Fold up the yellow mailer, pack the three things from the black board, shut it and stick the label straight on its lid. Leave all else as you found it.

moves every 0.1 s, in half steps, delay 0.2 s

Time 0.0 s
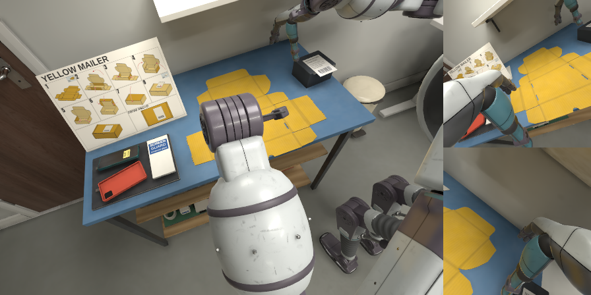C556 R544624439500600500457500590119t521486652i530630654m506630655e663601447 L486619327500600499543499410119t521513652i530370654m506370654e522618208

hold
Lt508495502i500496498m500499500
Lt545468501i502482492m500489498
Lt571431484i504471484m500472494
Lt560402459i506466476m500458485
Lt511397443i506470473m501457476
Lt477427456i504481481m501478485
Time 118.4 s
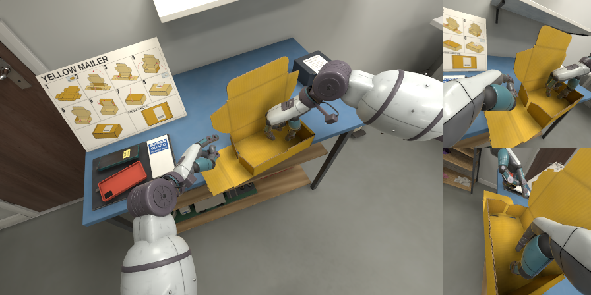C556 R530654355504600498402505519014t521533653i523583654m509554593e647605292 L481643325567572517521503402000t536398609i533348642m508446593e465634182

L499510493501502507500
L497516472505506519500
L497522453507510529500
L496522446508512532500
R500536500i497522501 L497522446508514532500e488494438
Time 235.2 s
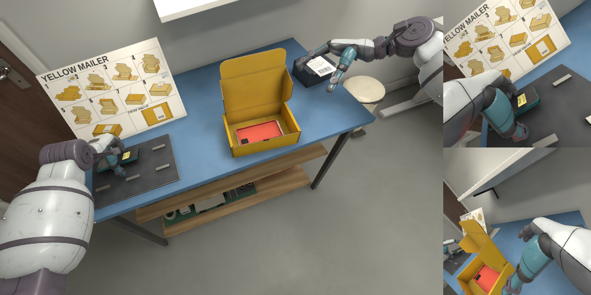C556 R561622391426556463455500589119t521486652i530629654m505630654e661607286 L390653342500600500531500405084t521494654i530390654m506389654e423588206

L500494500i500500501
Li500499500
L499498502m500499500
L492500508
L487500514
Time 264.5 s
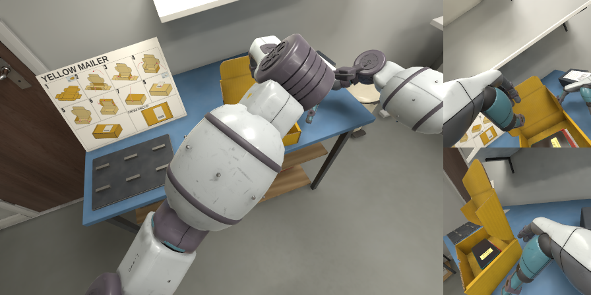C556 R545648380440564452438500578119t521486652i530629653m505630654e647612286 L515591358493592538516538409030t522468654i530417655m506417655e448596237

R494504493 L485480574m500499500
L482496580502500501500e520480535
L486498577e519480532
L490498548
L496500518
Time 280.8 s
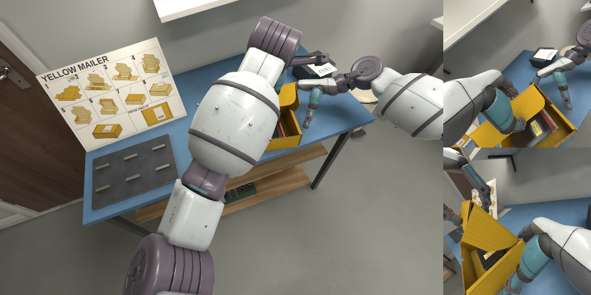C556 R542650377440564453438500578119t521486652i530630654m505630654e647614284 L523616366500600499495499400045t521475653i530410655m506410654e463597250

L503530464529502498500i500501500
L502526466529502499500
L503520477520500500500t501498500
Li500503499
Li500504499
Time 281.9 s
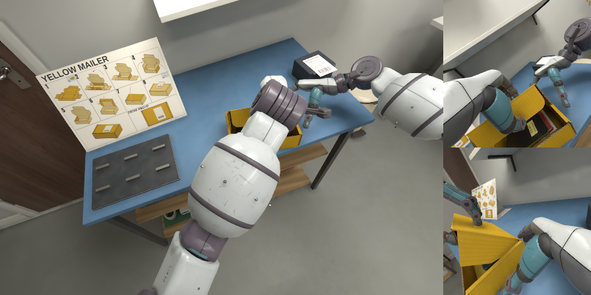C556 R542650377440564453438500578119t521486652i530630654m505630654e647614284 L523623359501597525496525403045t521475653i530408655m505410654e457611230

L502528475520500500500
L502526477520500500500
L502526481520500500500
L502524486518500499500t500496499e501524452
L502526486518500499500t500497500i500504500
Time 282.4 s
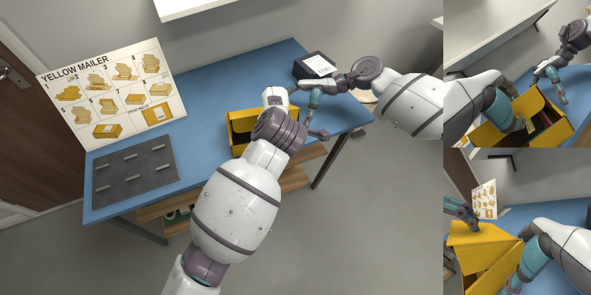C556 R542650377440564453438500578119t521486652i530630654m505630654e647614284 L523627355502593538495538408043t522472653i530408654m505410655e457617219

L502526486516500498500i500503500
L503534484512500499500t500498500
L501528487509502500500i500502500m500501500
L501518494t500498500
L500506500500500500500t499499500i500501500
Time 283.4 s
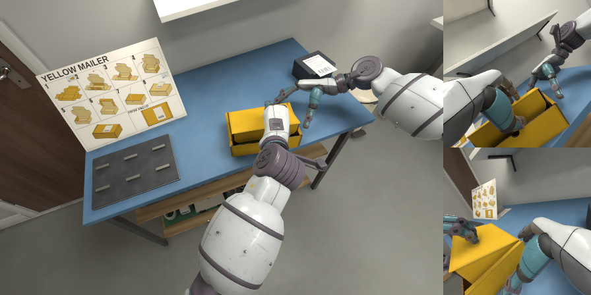C556 R542650377440564453438500578119t521486652i530630654m505630654e647614284 L524634351502585552496552415044t521473653i530408655m505409655e459625206

L495498476478500501500m500502499
L498502484469500502500
L500504491464500502500t500499499i500502499m500503499e480462555
L501506494462500501500t500495499i500505499m500506499
L501504494465500500500t500494499m500505499
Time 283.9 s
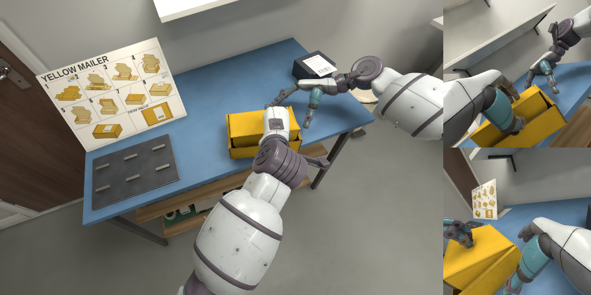C556 R542650377440564453438499578119t521486652i530630654m505630654e647614284 L523634347502591540496540409047t521474654i530407655m506406655e456622208

L502502495469500502500t500495499
L502504496471500501500t500504500i500499500m500501500
L501504498476500500500t500505501
hold
Lm500501500
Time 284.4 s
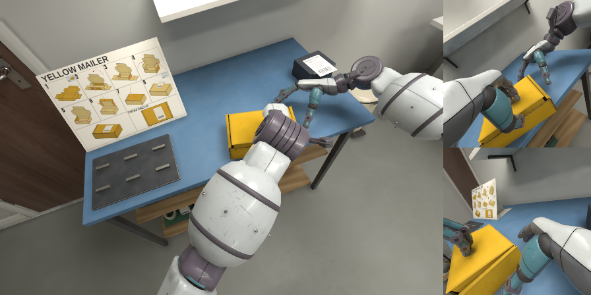C556 R542650377440564453438500578119t521486652i530630654m505630654e647614284 L524636344501599514495514401038t521469652i530411654m506410654e454615220

L500500500
L498498499498500499500
L498498499496500500500
L498504499491500500500
L499512497487500501500
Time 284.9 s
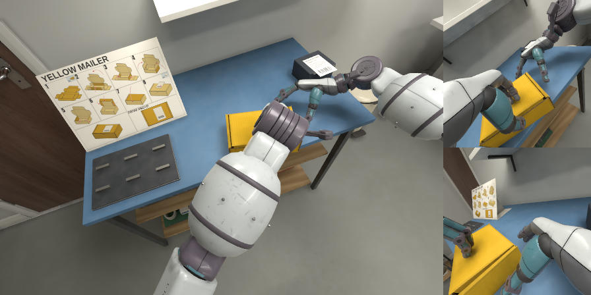C556 R542650377440564453438500578119t521486652i530630654m505630654e647614284 L523636343501600507495507400043t521474653i530410654m506410654e455614223

hold
L501508498
L500502500497500501500
Li500501501
hold
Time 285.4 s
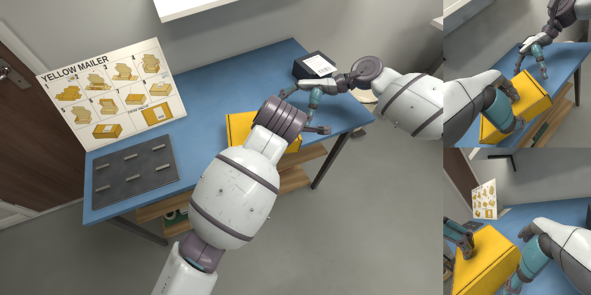C556 R542650377440564453438500578119t521486652i530630654m505630654e647614284 L523638343500600501495501400044t521474653i530410654m506410654e456613225

R507498499t500507501i500498500m500497500 L503502499504500500500
R526492496t500510501i500495501m500493500 L508504497513500499500
R547486492t500511501i500492501m500490501 L514504493522500499500i500500499
R559484491t500510500i500491500m500490500 L518502493527502499500
R562480492t500510500i500490500m500490500 L521504492529502499500
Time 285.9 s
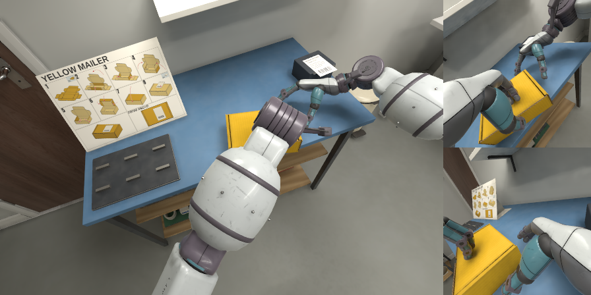C556 R544649377440564453438500578113t522493653i530626654m505626654e649614284 L524638343500600504495504400043t521474653i530411655m506410654e456613224

R566468499t500511500i500490500m500490500 L518504493529502499500
R571452507t500511500i500490500m500489500 L517506492531500498500
R574446511t500511500i500490500m500489500 L517508492536498498500
R568448510503502499500t500511500i500490500m500489500 L521514492539498500500
R553456513515508496500t500510500i500490500m500490500 L522518494540496498500e535548430
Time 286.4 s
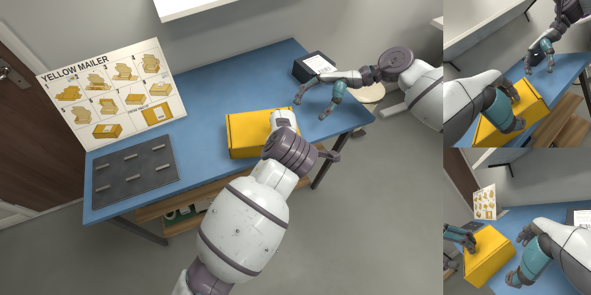C556 R560642376440565453438499579079t522510653i530610655m506609654e661612281 L528638342501596527495527404043t521474653i530411654m506410654e456620213

R537468514527516492500t500509500i500489500m500490500 L521514498538496499500
R528480517534520493500t500508500i500489500m500489500 L513510506529494499500
R527490518534522493500t500508500i500489500m500489500 L504504515517492501500
R524498519534522491500t500509500i500490500m500494500 L499500526508490501500
R526500520534524491500t500502500i500495500m500495500 L495500531502488501500
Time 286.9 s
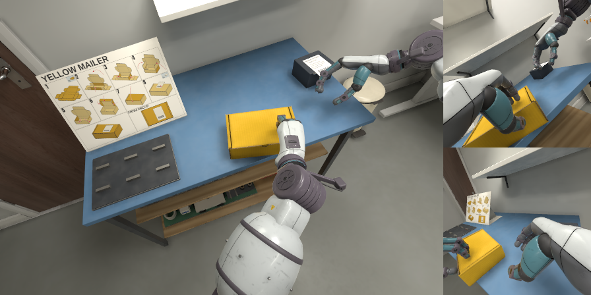C556 R573632380439573470446489583047t522525653i530593655m506592655e673610276 L532640343501584555499555416043t521474653i530411654m506411654e464631198

R524504519534524491500t500503500i500496500m500496500 L494500533500488500500
R524504519534524493500t500503499i500497499m500498499 L492500534500490500500
R522506520534524493500t500499500i500499500m500499500 L493500532502490501500
R521508522536524494500t500501500m500499500 L491500531502490501500e523504523
R520510524536524492500t501509498i500495499m500497499 L493502530500490500500e524504524
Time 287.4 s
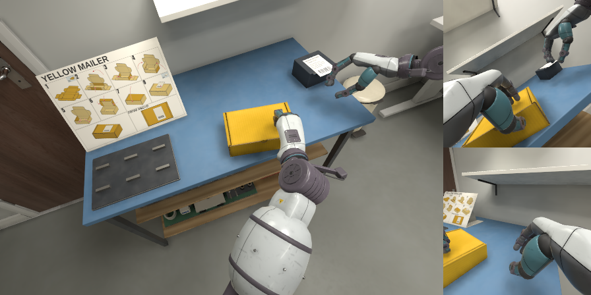C556 R580633387443582505461468586029t522533653i530582654m506583654e681612266 L531640350496582557506557418044t522475653i530411654m506411654e473634202

R522512525534524491500t499500500i500499500m501500500 L492490527496490500500e517498531
R518512528534524491500t499499500i500501500m500501500 L499458508483492495500e500484544
R518516530534524491500t499497501m500501501 L493434497472498490500
R514518532534526491500 L471448501470508483500
R512526538533526490500 L448478514470514478500
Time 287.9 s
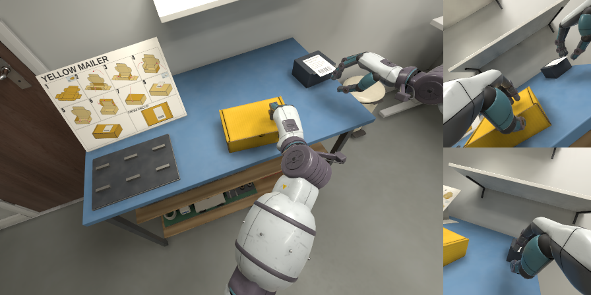C556 R586634395453579540475445580026t521535653i530581654m506582654e676623255 L530638356493585553513553416043t522474653i530411654m506411654e477634209

R505534544529524489500 L432494525472516475500
R500532544524522491500 L429490528475518473500
R499524528514514493500 L431494527475518473500
L431492527475518473500
R501500503 L433490527475516472500
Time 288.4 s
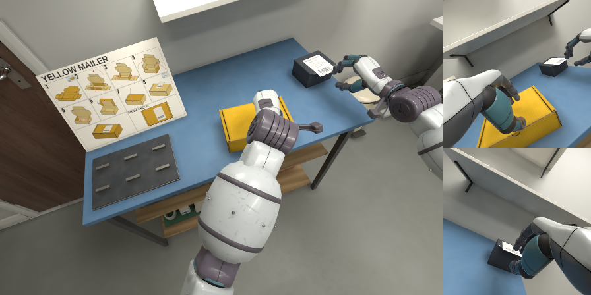C556 R589639405469568566484427567027t521534653i530582654m506582655e653636247 L519631358513594531511529405043t521474653i530411654m506411654e463622218

L433492527475516472500
L431496527475516473500
L431496528476516474500
L433496527476516474500
L435496528476516474500
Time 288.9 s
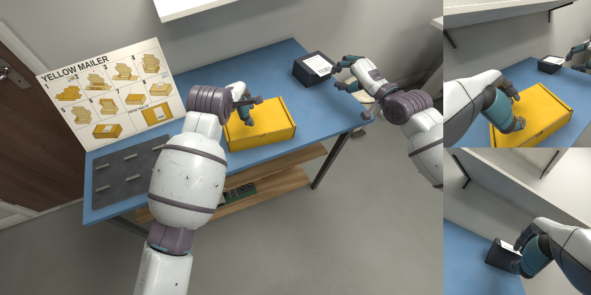C556 R589641407471567569485426566027t521534653i530582654m506582655e649638247 L504630364536593506500507400043t521474653i530411654m506411654e453609227

L435494528476516474500
L443496525479514478500
R500502500 L466498513486508487500
hold
hold
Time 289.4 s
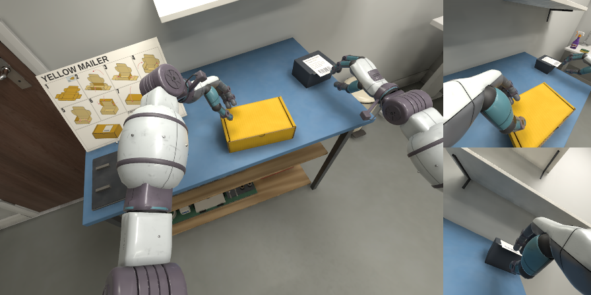C556 R589641407472567569485426566027t521534653i530582654m506582655e648638247 L490628370555582481484488402043t521474653i530411654m506411654e454597242

L501498498502500501500
L500500500
hold
hold
Re514494504
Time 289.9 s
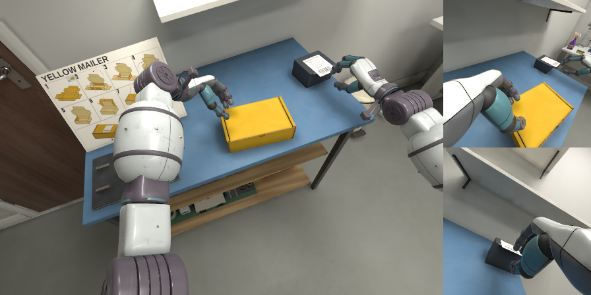C556 R589641407471567569485426566027t521534653i530582654m506582655e649638246 L488628370556580479483486402043t521474653i530411654m506411654e454596244

Re529488508
Re540484513
Re542482514
Re542480514
Re541478516
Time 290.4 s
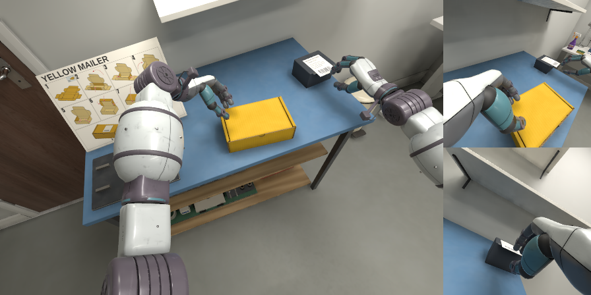C556 R589641407472567569485426566027t521534653i530582654m506582655e653636248 L488628370556580479483486402043t521474653i530411654m506411654e454595244

Re541478516 L500500500
R498502499e540476518
Re540474518
Re541472520
Re541470520
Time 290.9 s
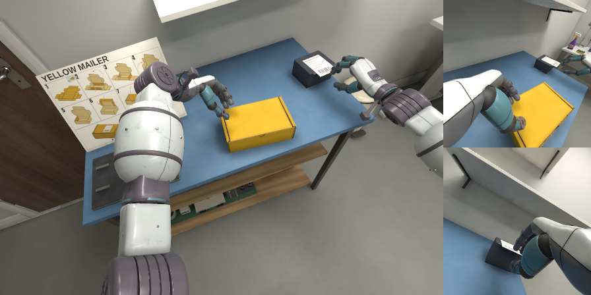C556 R589641407472567569485426566027t521534653i530582654m506582655e663631252 L488628370556580479483486402043t521474653i530411654m506411654e454596244

Re542468523
Re542464525
R501502498e543462527
Re537464525
hold
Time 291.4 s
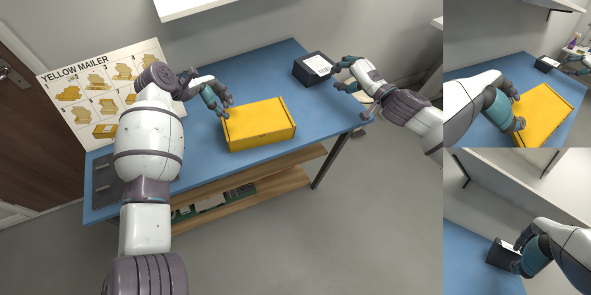C556 R589641407472566569485426565027t521534653i530582654m506582655e672624257 L488628370556580479483486402043t521474653i530411654m506411654e454596244

hold
hold
hold
R495496517 Lt500498500m500501500
R488494536 Lt500494500i500504500m500505500
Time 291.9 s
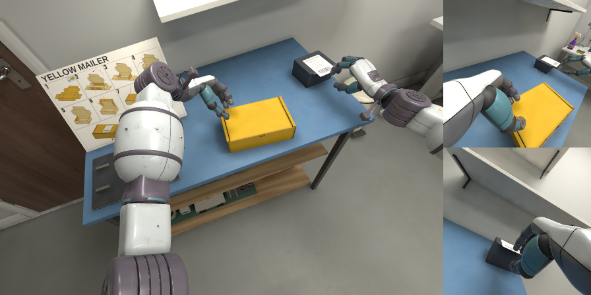C556 R589641407472566569485426565027t521534653i530582654m506582655e677620260 L488628370556580479483486402043t521474653i530411654m506411654e454596244

R481494548
R481498548 Lt500495500m500505500
R486498537 Lt500496500i500504500m500505500
R490498524 Lt500496500m500505500
R495500511 Lt500496500i500504500m500505500
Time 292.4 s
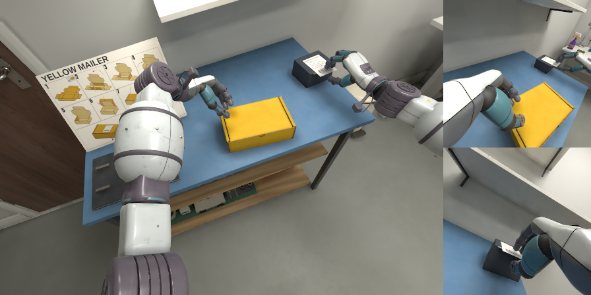C556 R586640416472566569485426565027t521534653i530582654m506582655e671619266 L488628370556580479483486402032t522468653i530415654m506416654e454596244

Lt500496500i500504500m500505500
Lt500496500m500505500
Lt499495500i500504500m500505500
Lt499495500i500504500m500505500
Lt500495500i500504500m500505500
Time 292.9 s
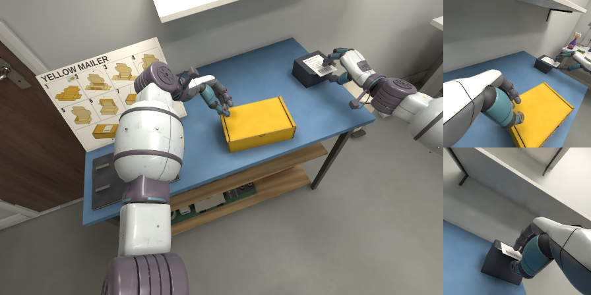C556 R585640418472566569485426565027t521534653i530582654m506582655e669618269 L488628370556580479483486402018t522462653i529421654m506425654e454596244

Lt500495500i500504500m500505500
R499500497 L501498498t500495500i500504500m500505500
Lt500495500i500504500m500505500
Lt500495500i500504500m500504500
Lt500495500i500504500
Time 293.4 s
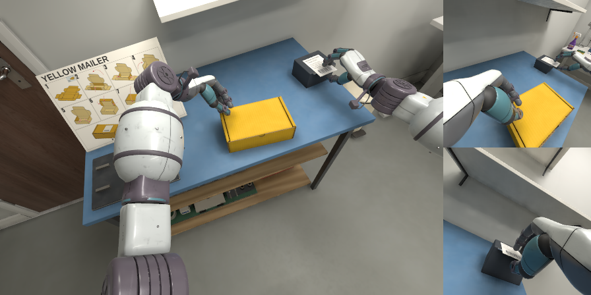C556 R584640418472566569485426565027t521534653i530582654m506582655e669618269 L488628370556580479483486402003t521454654i529427654m506433655e454596243

Li500504500
Li500505500
Rt500504500i500498500m500496500 Li500501500
Rt500505500i500496500m500495500 Lt500493497i500504498m500502499
Rt500505500i500496500m500495500 Lt501486495i500508497m500504498
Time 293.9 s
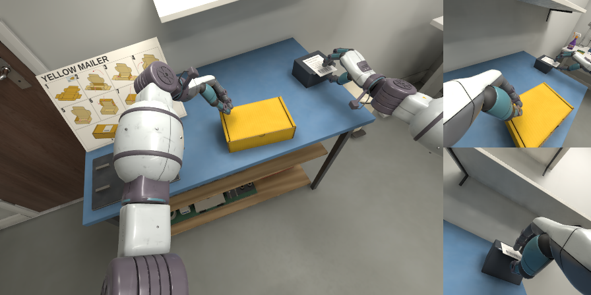C556 R585640418472566569485426565027t521534653i530582654m506582655e669618269 L488628370556580479483486402000t521449654i529433655m506436655e454596243

Rt500504500i500496500m500495500 Lt502479492i500513495m500507497
Rt500504500i500496500m500495500 Lt502486495i500509497m500504498
Rt500504500i500496500m500494500 Lt501496498i500502499m501500500
Rt500504500i500496500m500494500 Lt500501500i500499500m500498501
Rt500505500i500496500m500500499 Lm500499500
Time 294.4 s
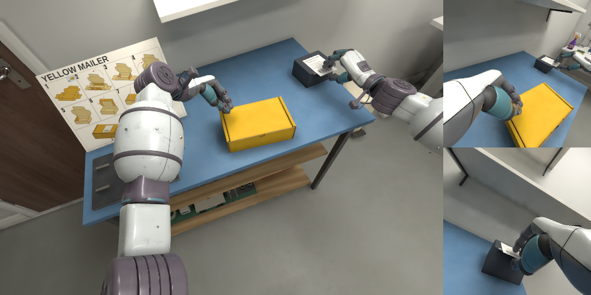C556 R585640418472566569485426565012t521542653i530575654m506574655e669618269 L488628370556580479483486402000t521446653i530433654m505438654e454596243

Rt500505500i500495500 Li500501500
Rt500500499i500495500m500500499 Lt500498499
Ri500495500
Rt500503500i500499500
Rt501508499i500499499m500499499 Li499502499
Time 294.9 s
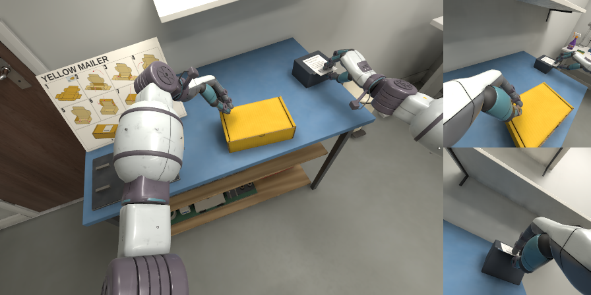C556 R585640418472566569485426565007t521544653i530569655m506573655e669618268 L488628370556580479483486402000t521447653i531432655m506437654e454596243

Rt501510498m500498499 Lt500497500
Ri500497499
Rt500506498i500494498m500497499
Rt500504499 L499502502
Rm500497499
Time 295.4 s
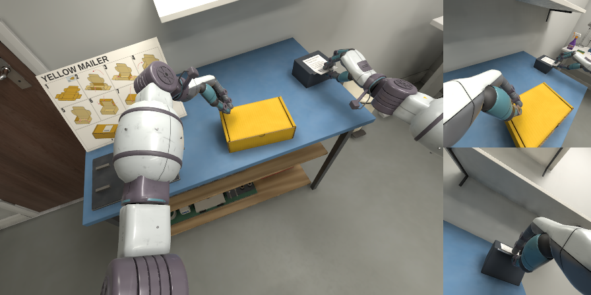C556 R585639418472566569485426565002t522548653i530569655m506573654e669618268 L488628370556580479483486402000t521447653i530432655m506436654e454596243

hold
hold
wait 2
R499500502
R499490502
R499476502
